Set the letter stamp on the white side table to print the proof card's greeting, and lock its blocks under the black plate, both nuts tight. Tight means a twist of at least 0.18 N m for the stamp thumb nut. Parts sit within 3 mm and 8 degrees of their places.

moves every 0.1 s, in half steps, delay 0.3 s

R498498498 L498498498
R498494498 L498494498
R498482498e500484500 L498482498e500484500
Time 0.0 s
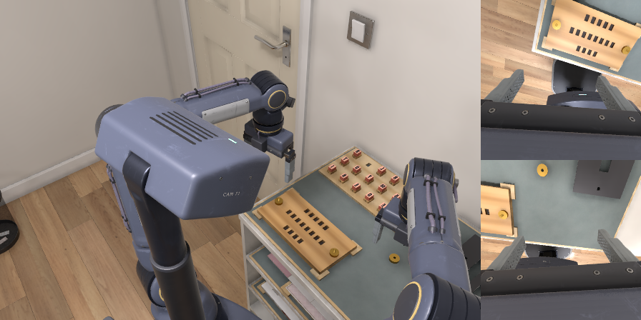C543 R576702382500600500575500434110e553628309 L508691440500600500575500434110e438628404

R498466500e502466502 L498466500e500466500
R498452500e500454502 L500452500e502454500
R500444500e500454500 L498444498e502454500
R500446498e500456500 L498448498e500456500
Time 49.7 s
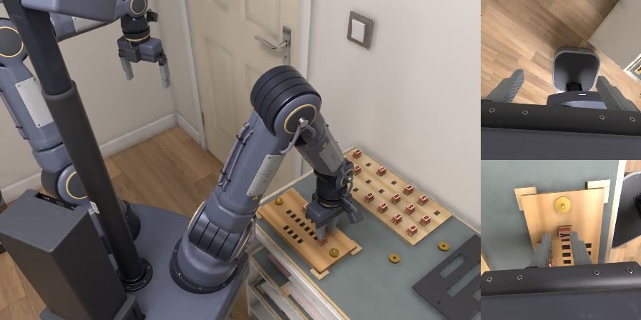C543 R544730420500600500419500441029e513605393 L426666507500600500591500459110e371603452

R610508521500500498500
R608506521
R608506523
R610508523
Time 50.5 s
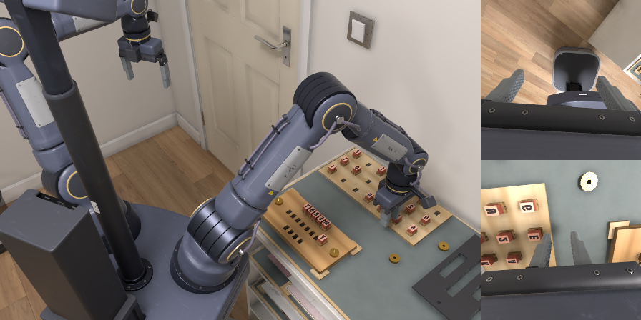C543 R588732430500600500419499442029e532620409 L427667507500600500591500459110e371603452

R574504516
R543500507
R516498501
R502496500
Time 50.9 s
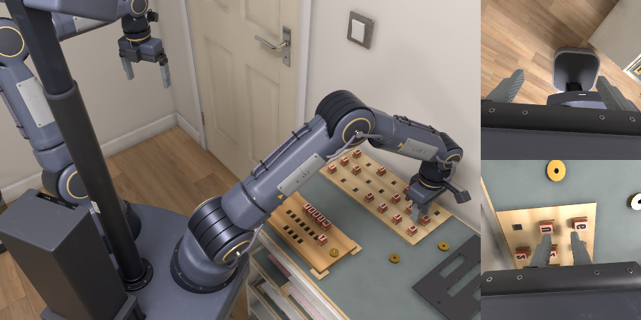C543 R609734434499600500419499442029e543634415 L427667507500600500591500459110e371603452

hold
R498498500
R498510500
R498522500
R498528500
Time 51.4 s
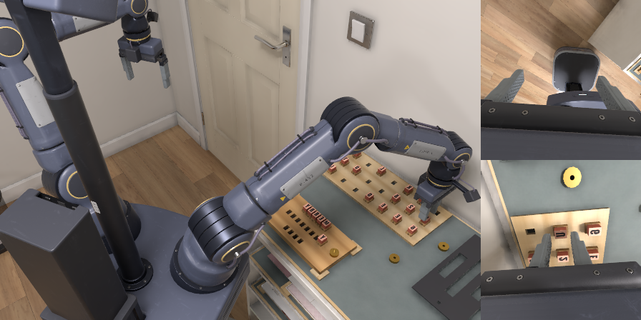C543 R613734435500600500419500442029e546638416 L427666507500600500591500459110e371603452

R498522498
R498510498
hold
R498498500500500500471
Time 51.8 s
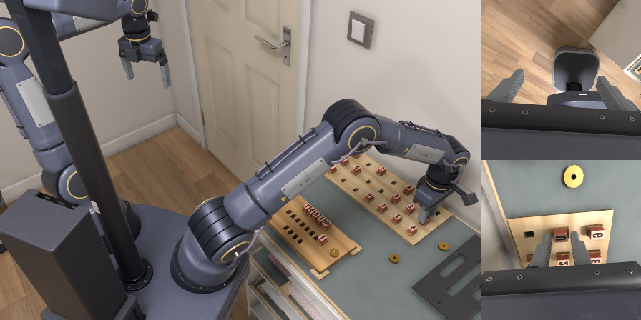C543 R613738435500600500419500442029e547640417 L427666507500600500591500459110e371603452

hold
hold
hold
hold
hold
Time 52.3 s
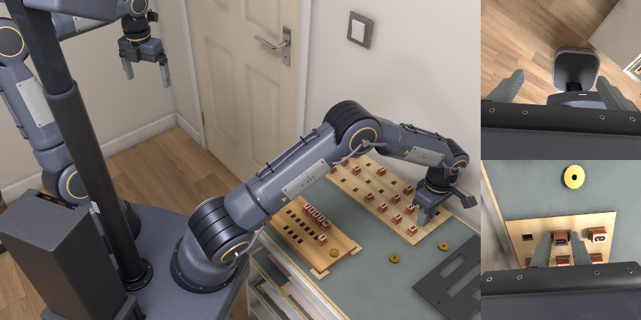C543 R613740435500600500419500442029e548641417 L427666507500600500591500459110e371603452

R498496500
R496472499
R492440498
R462432498
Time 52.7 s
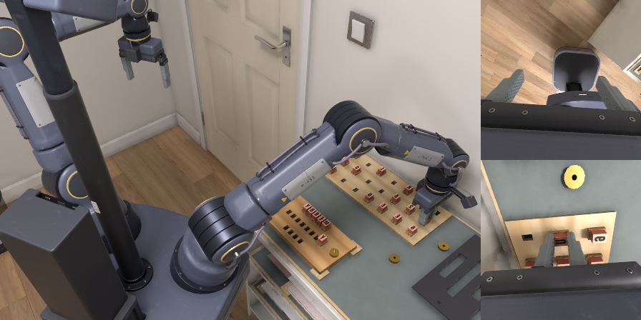C543 R613740435500600500419500442019e548641417 L427666507500600500591500459110e371603452

R423448496
R395470494
R385486494
R381494493
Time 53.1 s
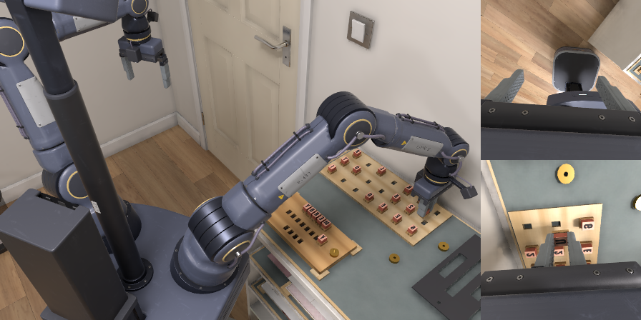C543 R608730435500600500419500442019e544635415 L427666507500600500591500459110e371603452

R381496493
R383496494
R380498495
R383498494
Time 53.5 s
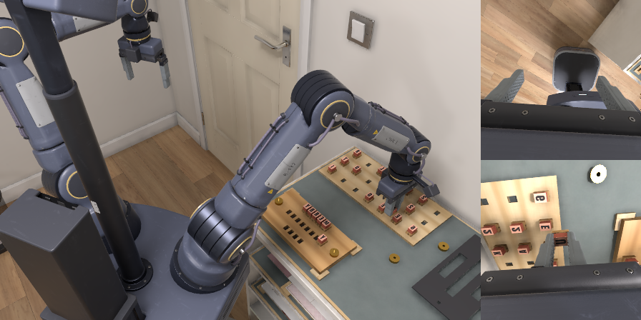C543 R585727434501600500419501441019e531619411 L427666507500600500591500459110e371603452

R384498490
R384496480
R392498469
R410508463
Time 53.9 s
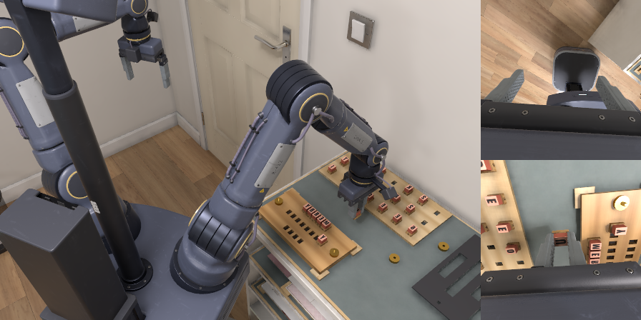C543 R561727432501600500419500442019e519610404 L427666507500600500591500459110e371603452

R435522462
R463532472
R487536485
R497528495
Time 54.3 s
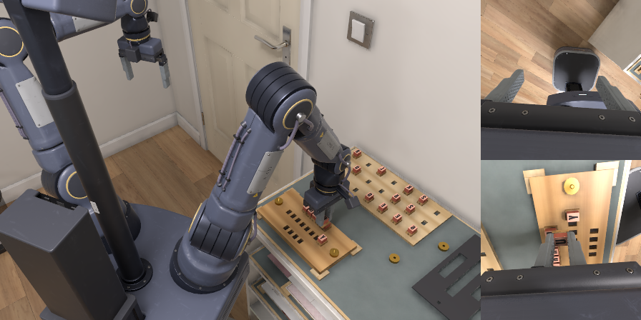C543 R541728426500600500419500442019e511605394 L426666507500600500591500459110e371603452

hold
hold
hold
hold
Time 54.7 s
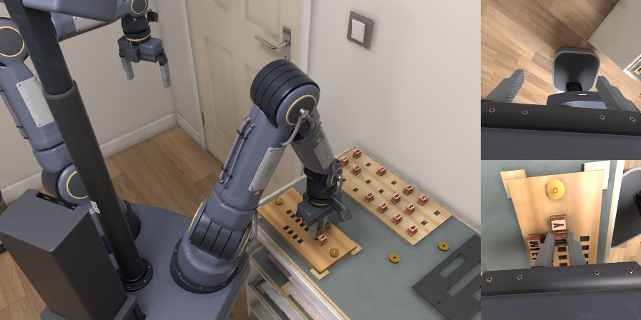C543 R538734424500600500419500442019e513606398 L427667507500600500591500459110e371603452

R500498498
R500500498
R503506496
R503512496
R500514498
R500512500
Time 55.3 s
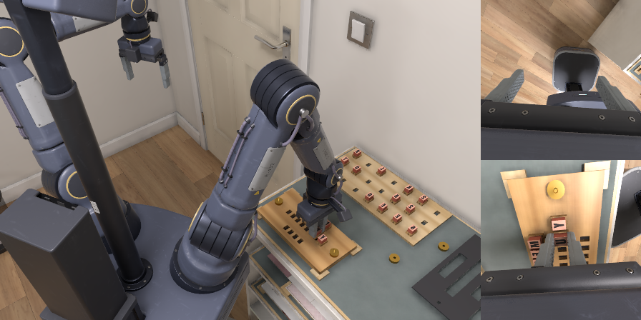C543 R538734423500600500419500442019e513606398 L427666507500600500591500459110e371603452

hold
hold
hold
hold
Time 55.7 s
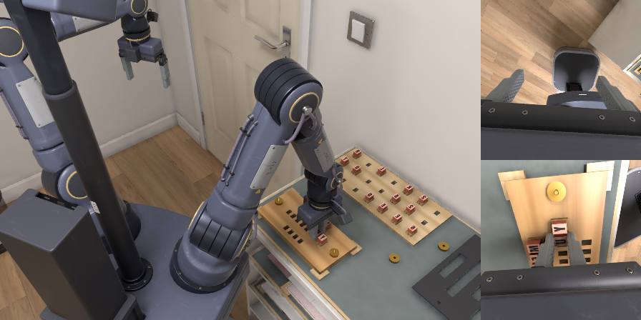C543 R538737423500600500419500442019e515607401 L426667507500600500591500459110e371603452

R498500498500500498514
R498500498500500498510
hold
hold
hold
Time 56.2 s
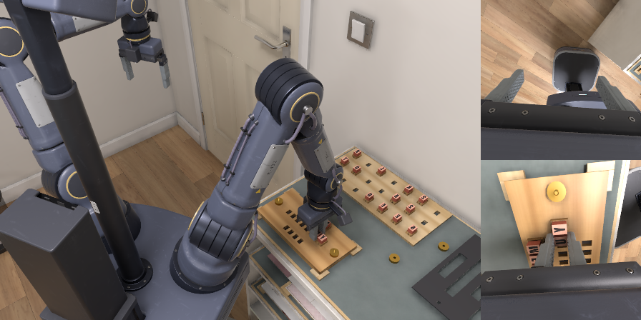C543 R538737423501600500419500442019e515607401 L426667507500600500591500459110e371603452

hold
R500490498
R500466500
R509452508
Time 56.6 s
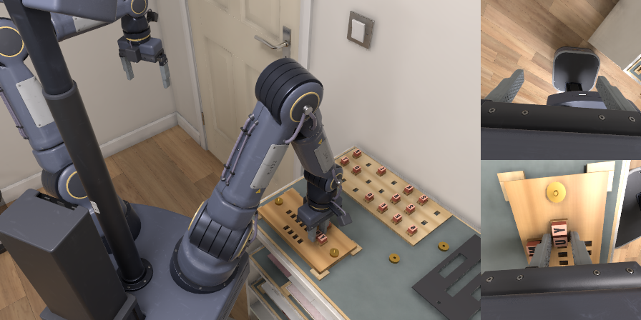C543 R538737423501600500419500442029e515607401 L427667507500600500591500459110e371603452

R528458531e494496478
R550476553e516508522
R565494569e529520557
R572502576
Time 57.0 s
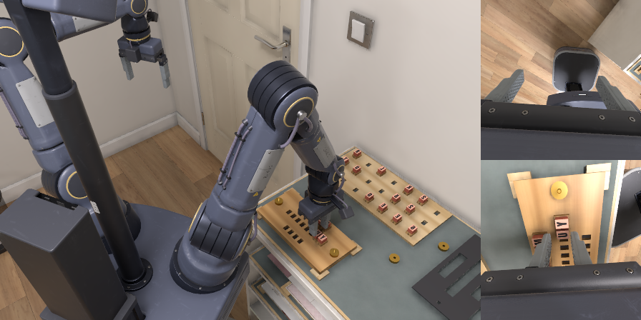C543 R539731424501600500419501442029e512605396 L426666507500600500591500459110e371603452

R575506579
R573506579502500500500
R572506576
R574506577
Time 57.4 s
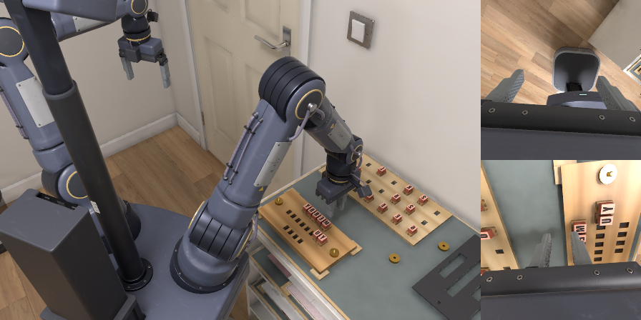C543 R553730439500600499419500442029e516608405 L427667507500600500591500459110e371603452

R575506579
R573506579
R573506579
R575506579
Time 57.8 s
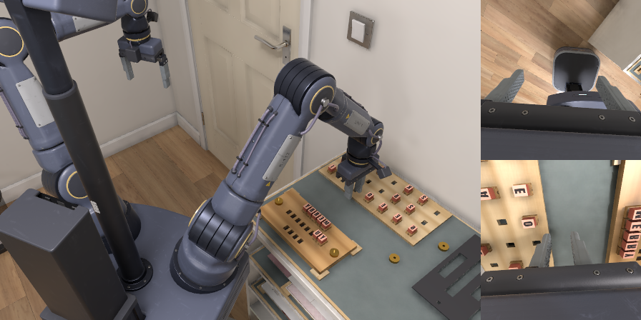C543 R568731455500600500419500442029e524617418 L427666507500600500591500459110e371603452

R574506577
R568506574
R559504561
R542502544
